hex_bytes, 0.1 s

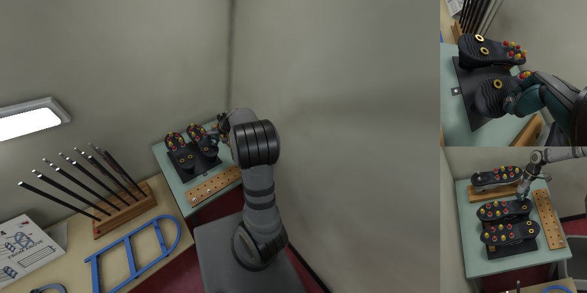R -37 550 510, 0 100 0, -89 0 46, 6, tips 13 25 104, 13 50 105, 5 38 53. Base. Camera 1490, 0 75 66, 100 0 0

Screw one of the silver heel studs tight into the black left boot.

8008008008038039E0FFF800800800800800800800800800800800800
